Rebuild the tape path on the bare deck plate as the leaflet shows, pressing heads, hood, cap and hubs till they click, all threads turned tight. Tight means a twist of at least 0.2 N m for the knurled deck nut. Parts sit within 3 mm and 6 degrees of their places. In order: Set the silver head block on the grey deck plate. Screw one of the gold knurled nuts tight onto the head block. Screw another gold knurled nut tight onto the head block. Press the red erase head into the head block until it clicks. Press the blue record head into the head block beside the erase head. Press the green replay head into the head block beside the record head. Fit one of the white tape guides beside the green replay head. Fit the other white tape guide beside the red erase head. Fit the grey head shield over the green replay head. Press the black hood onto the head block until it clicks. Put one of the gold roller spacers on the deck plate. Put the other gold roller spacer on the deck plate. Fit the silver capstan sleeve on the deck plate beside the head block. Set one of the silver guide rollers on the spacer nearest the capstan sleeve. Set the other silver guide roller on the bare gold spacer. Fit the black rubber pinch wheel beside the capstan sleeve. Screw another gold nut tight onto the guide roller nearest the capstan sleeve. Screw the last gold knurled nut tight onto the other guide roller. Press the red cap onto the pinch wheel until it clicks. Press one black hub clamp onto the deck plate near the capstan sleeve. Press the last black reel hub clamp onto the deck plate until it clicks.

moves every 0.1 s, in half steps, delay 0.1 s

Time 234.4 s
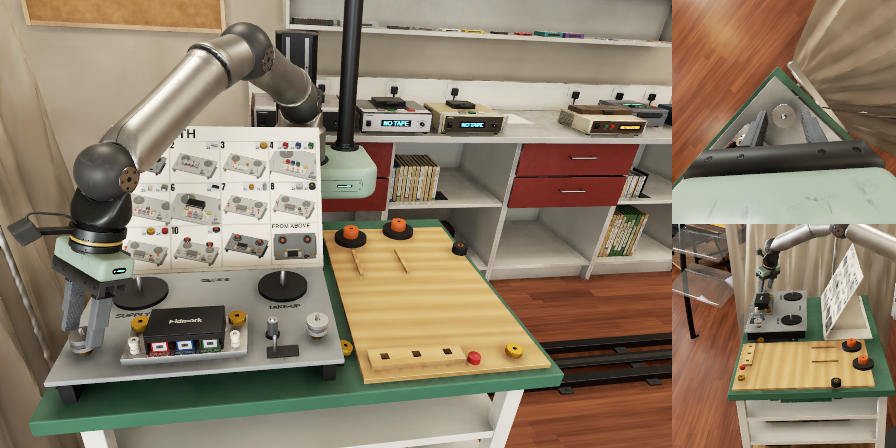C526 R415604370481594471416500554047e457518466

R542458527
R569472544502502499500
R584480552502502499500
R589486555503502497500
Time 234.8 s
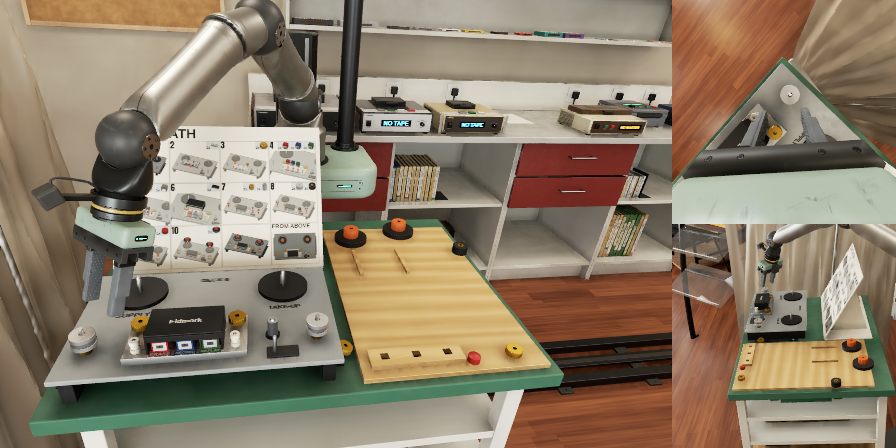C526 R424595376482594472416500554047e464506471

R590490557
R590492557504502499500
R590492557504502499500
R590492557503502497500
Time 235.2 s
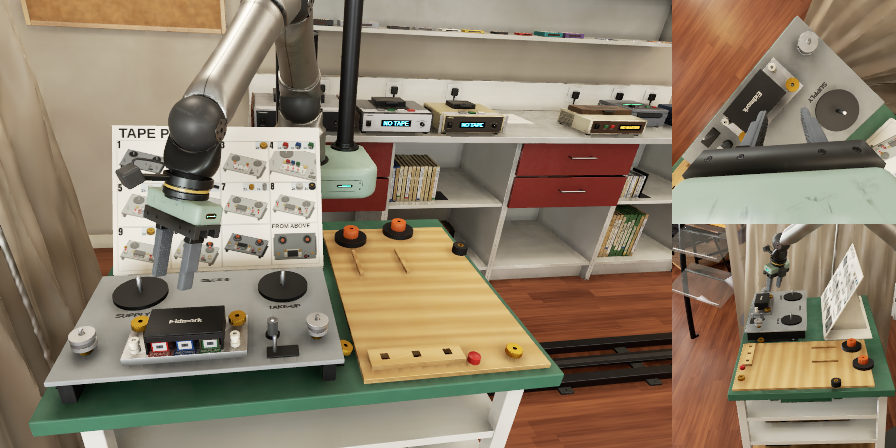C526 R447592390483595474417500556047e479491483

R591494559503502497500
R590496557
R592496556504502499500
R592496556
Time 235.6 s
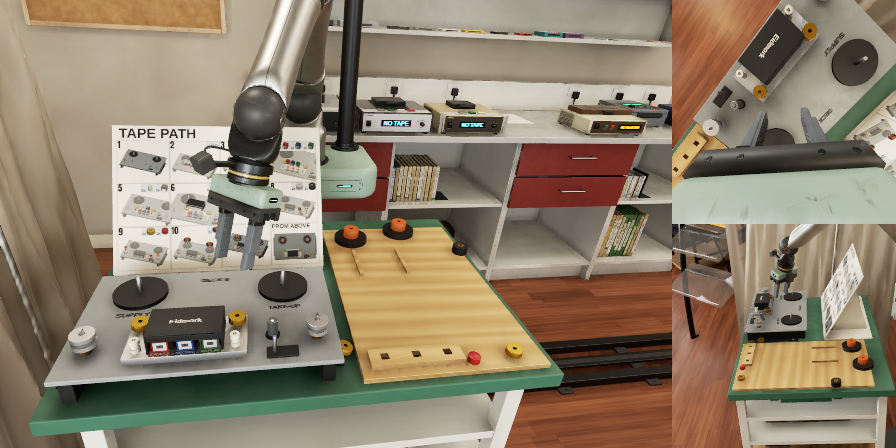C526 R467591403484596475418500557047e490483493

R590498557503502497500
R590500557
R590500557504500499500
R592500556504502499500
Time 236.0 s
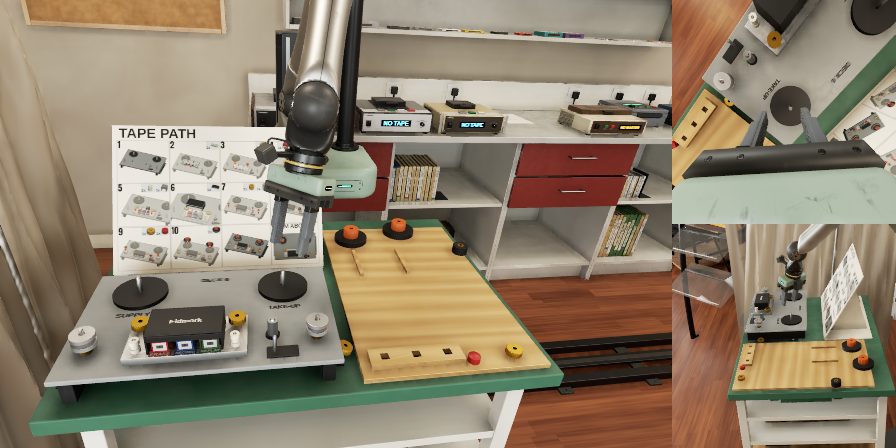C526 R487591416485596477418501558047e499479502

R592500556503502497500
R590500557503502497500
R590502557504502499500
R592502556504502499500
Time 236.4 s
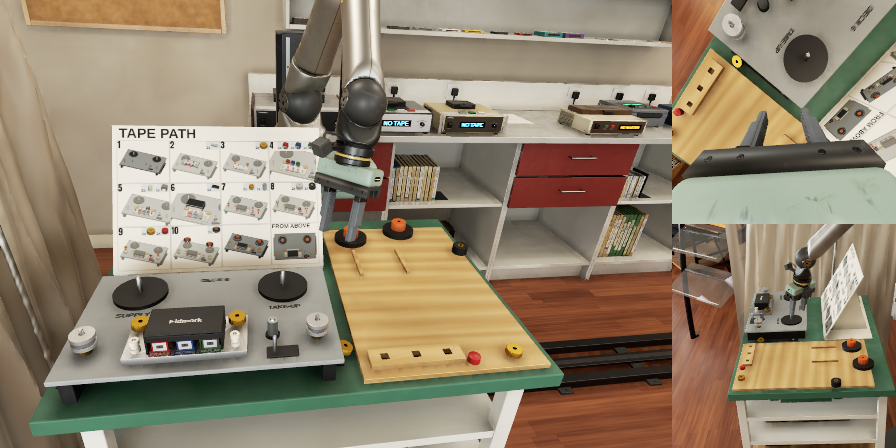C526 R508591429486597480419501559047e506476511

R590506557
R590510557503500497500
R592512556503500497500
R590514557504502499500
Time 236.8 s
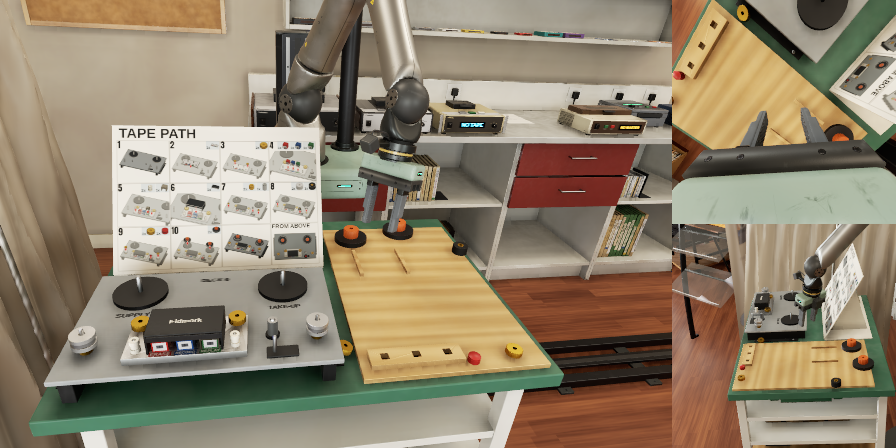C526 R526592440487597482420500560047e511476516

R587518555504502499500
R589520555
R589524555501502498500
R587528555503502497500
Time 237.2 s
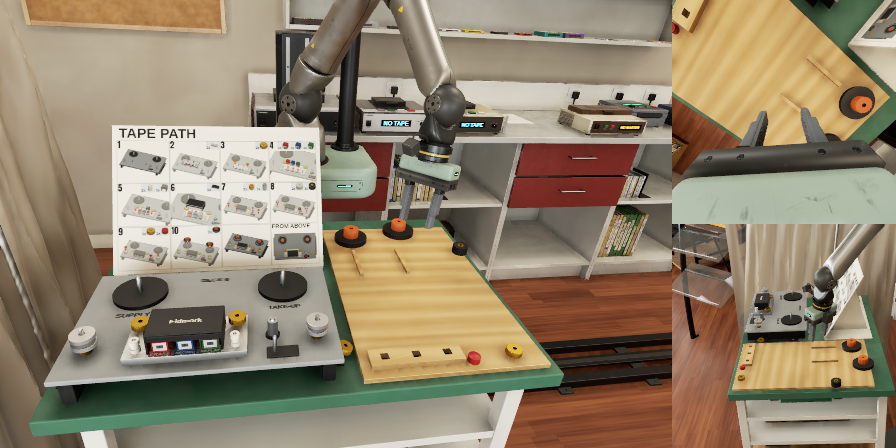C526 R546596452487598484420500561047e520478521

R587528553
R585528554501502498500
R582534553503502497500
R572540545
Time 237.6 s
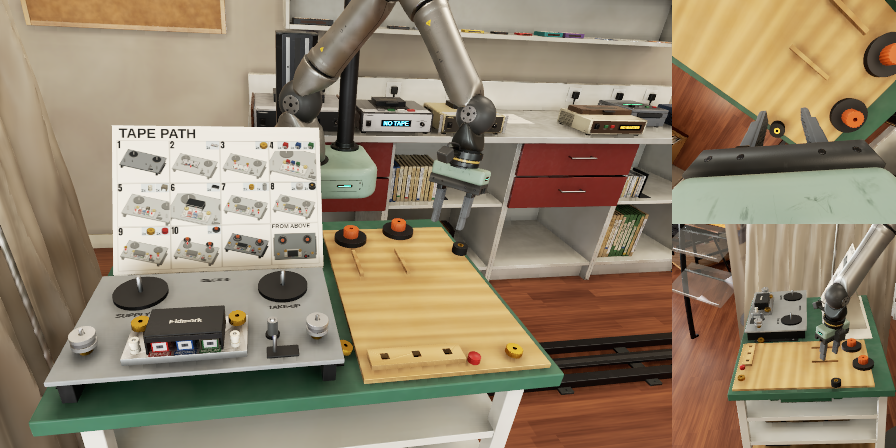C526 R565602465489598485421500562047e530483525

R545542526
R517538509
R502524499
hold
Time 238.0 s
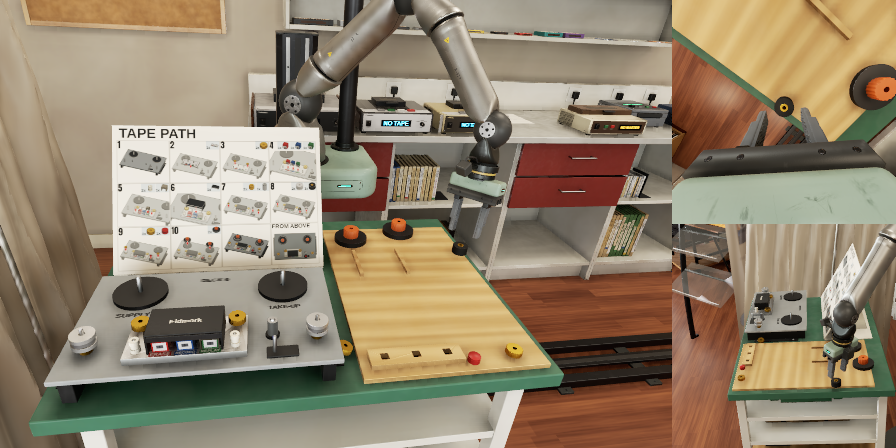C526 R576611471489598487422500562047e538489526

R500500500
hold
hold
R500508500499500502500
R499518498495500506500
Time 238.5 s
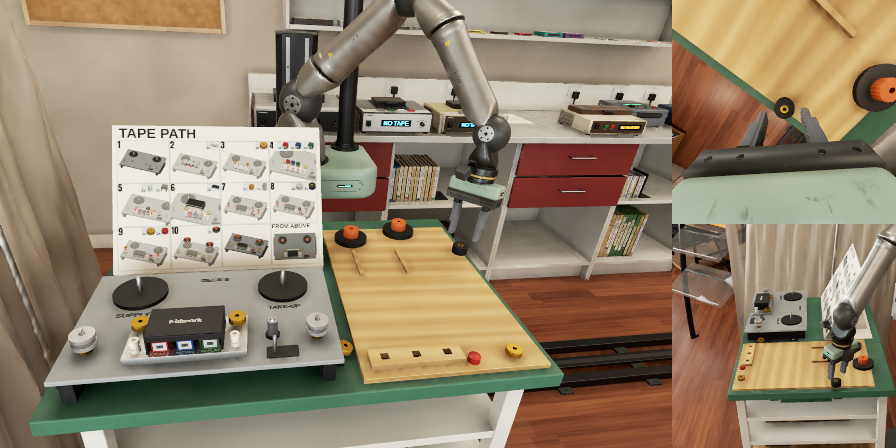C526 R576612471489599487422500562047e538490525

R499526498495500506500
R497530497495502504500
R494528495497502503500
R495522497
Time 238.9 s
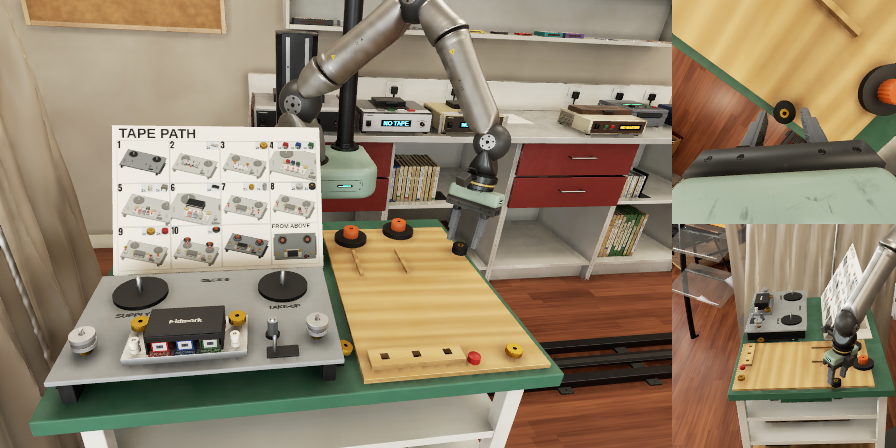C526 R575617471486598483422499563047e543494526

R499512498
R500504500
R500500500
hold
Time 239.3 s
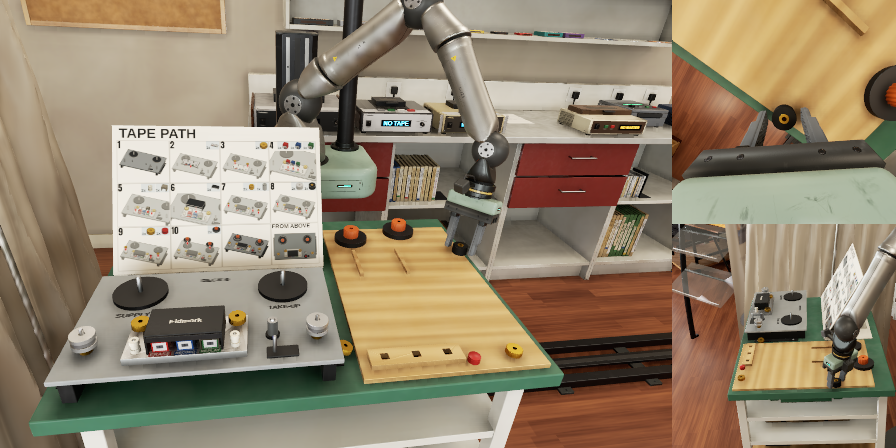C526 R575620470485597483422499563047e544495526

R500500500500500500475
R500500500
hold
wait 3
R500484500
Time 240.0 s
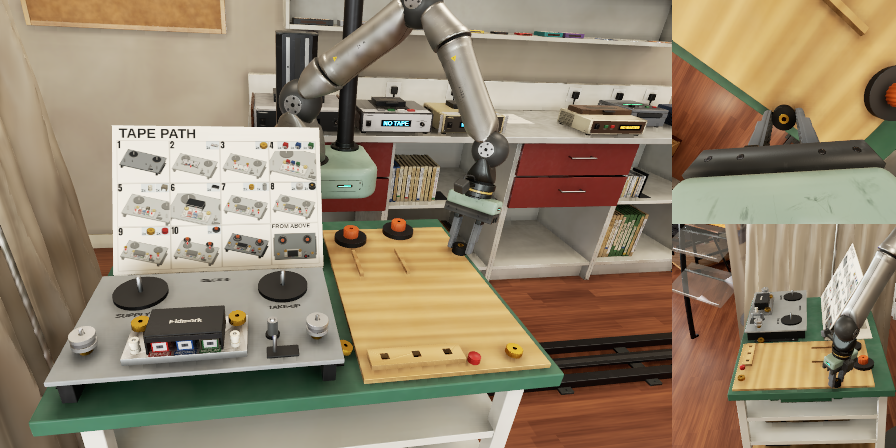C526 R575620470485597483422499563033e544495526

R500466500
R498452499
R494448493
R478450475500498500500
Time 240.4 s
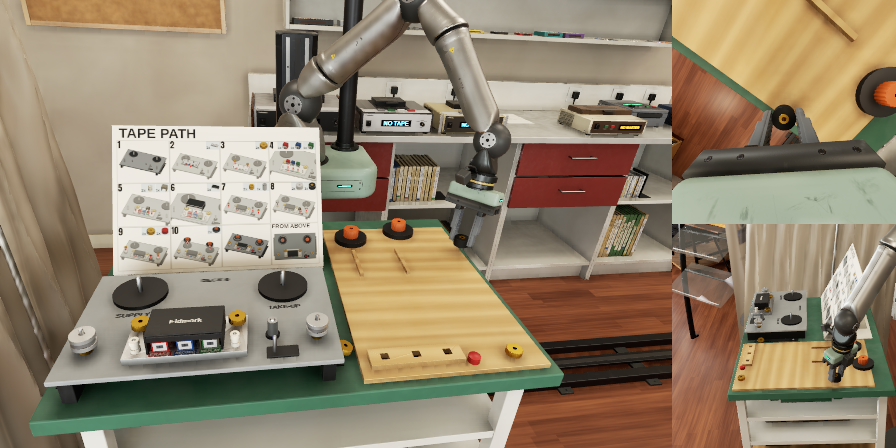C526 R575614470485597483422499563033e541492527

R458454456
R442460440502498499500
R434468432
R431474429502498499500
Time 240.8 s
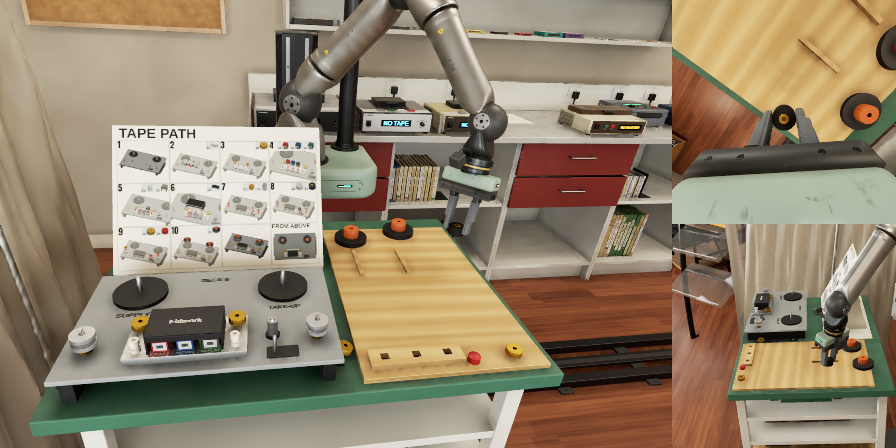C526 R566603461486598483421499561033e533486524

R431476429
R431478429499498498500
R430482427
R430488427500498500500
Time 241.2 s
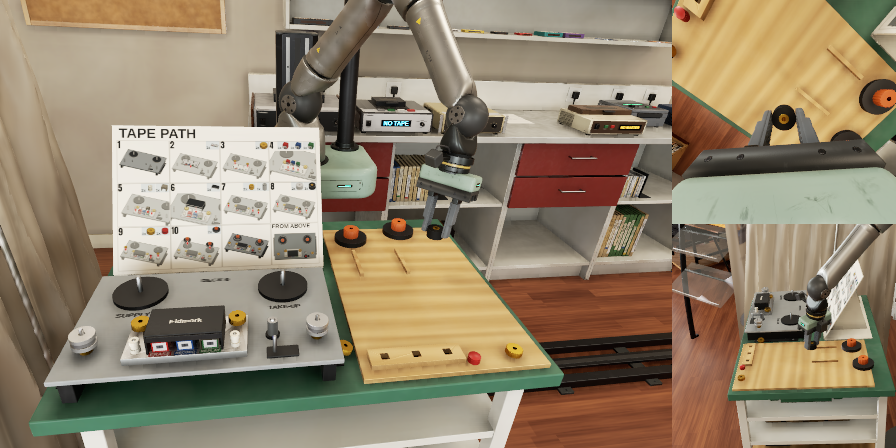C526 R551598445487598484420499560033e524483516

R430492427
R430494427500498500500
R430496427499496498500
R430500427
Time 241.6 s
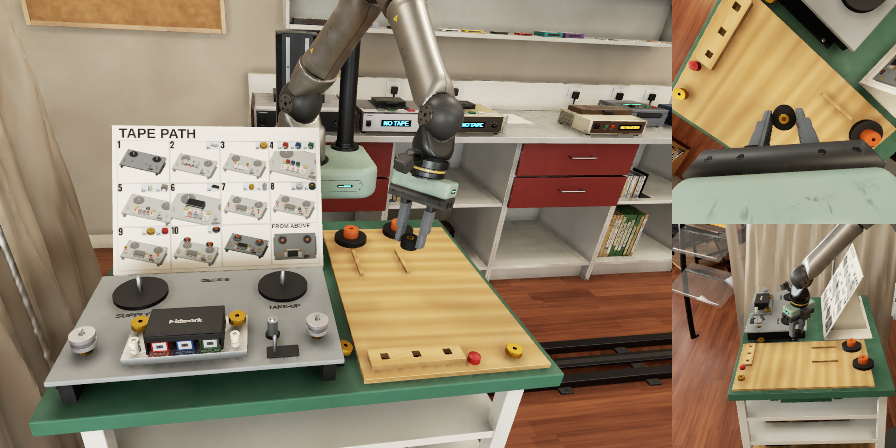C526 R535596429487598484419499559033e518484506

R428500426500498500500
R428500426502498499500
R428500427
R430500427499498498500
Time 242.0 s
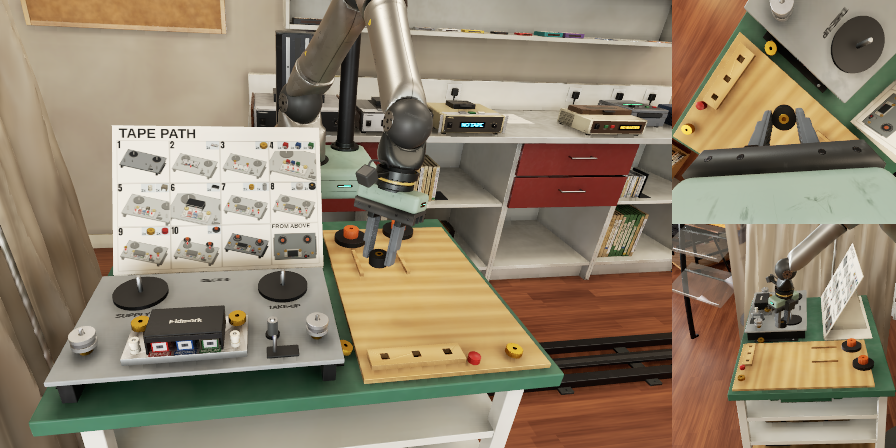C526 R517596410488598485418499557033e509490492

R430500427499496498500
R430500425
R430500427500498500500
R428500427500498500500
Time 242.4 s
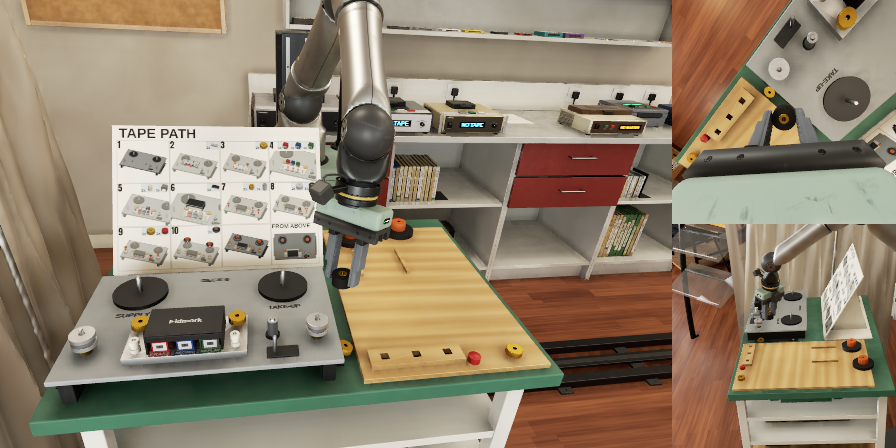C526 R503596396490598485417500556033e502495484

R428500427499498498500
R433504428499498498500
R439510435500498500500
R458522458500498500500
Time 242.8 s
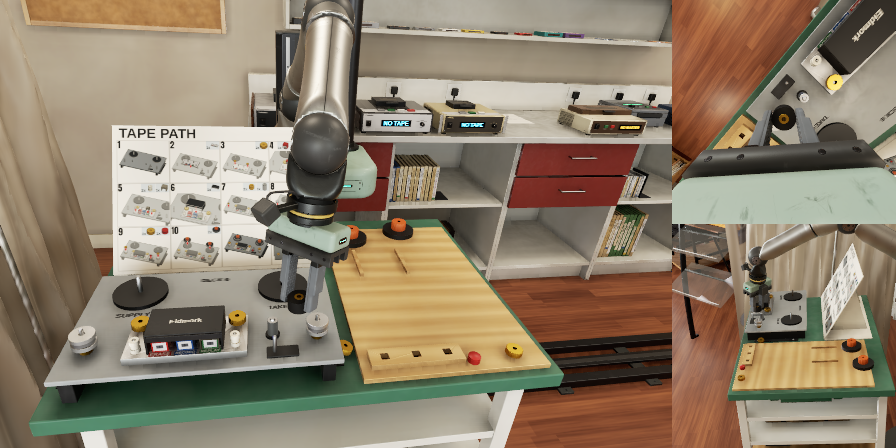C526 R487596379491599486416500554033e493506472

R480528481
R496518493
hold
R500500500
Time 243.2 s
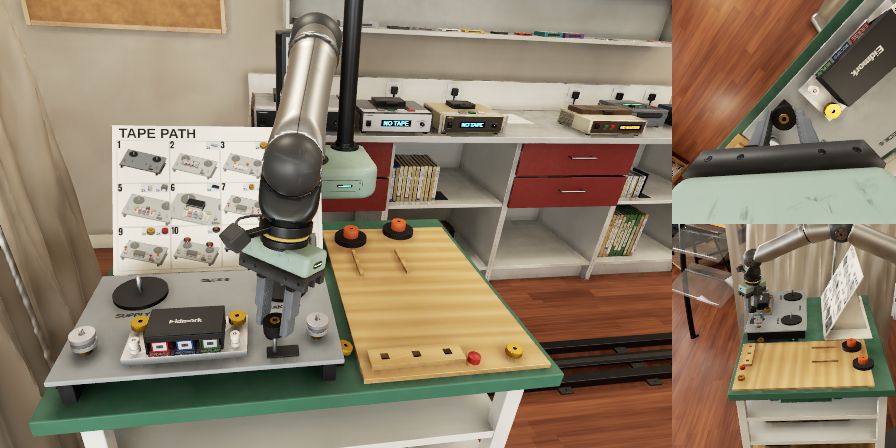C526 R481601373491599486416500554033e489514467

hold
hold
R500502500
R500504500
R499508498
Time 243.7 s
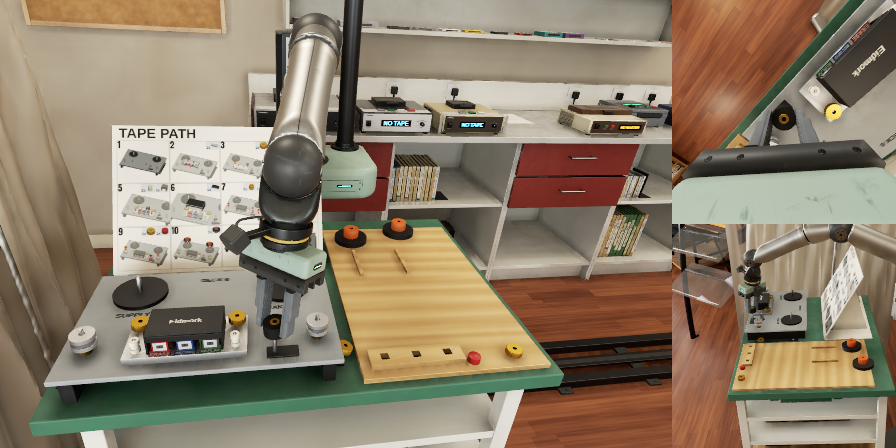C526 R481601373491599486416500554033e489514467

R500510500
R500510500
R500510500
R501514502
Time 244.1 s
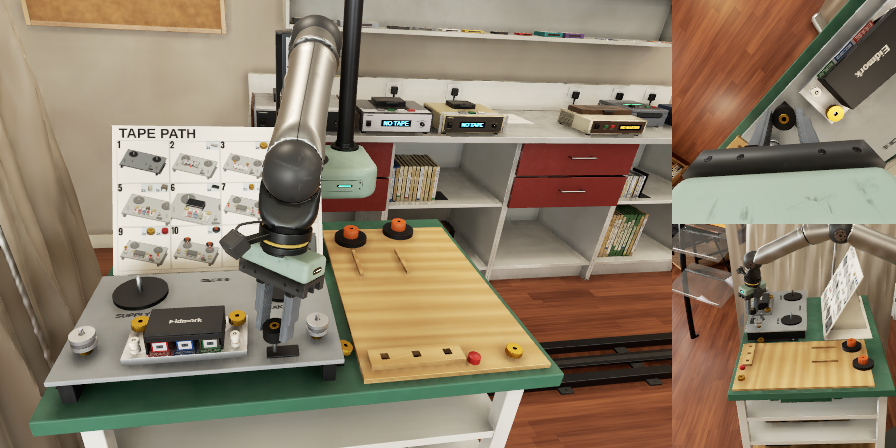C526 R481603373491598485416500554033e489515467

R501516502
R501512502
R501514502
R502514501
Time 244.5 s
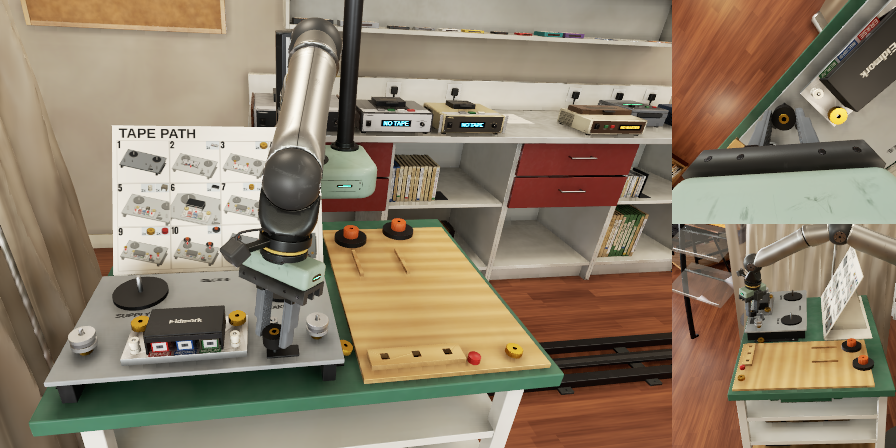C526 R481606373491598485416500554033e489516466

R501512502
R501514502
R501518502
R500500500500500500500
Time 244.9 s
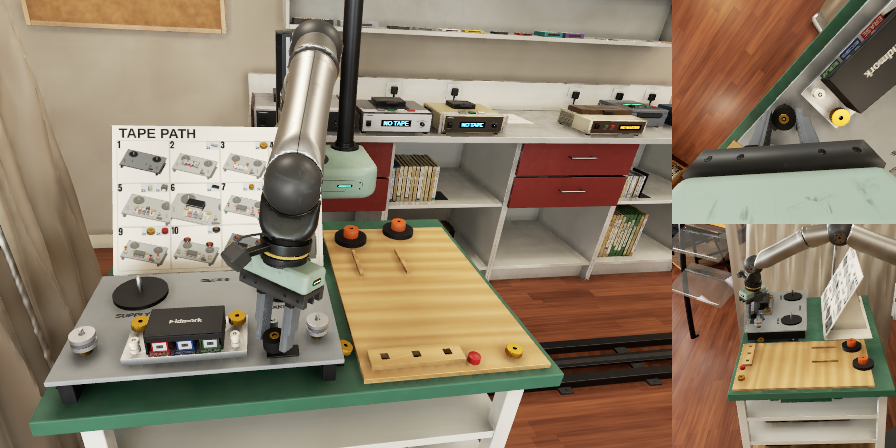C526 R481607373491598485416500554033e489516466

hold
hold
R500496500
hold
hold
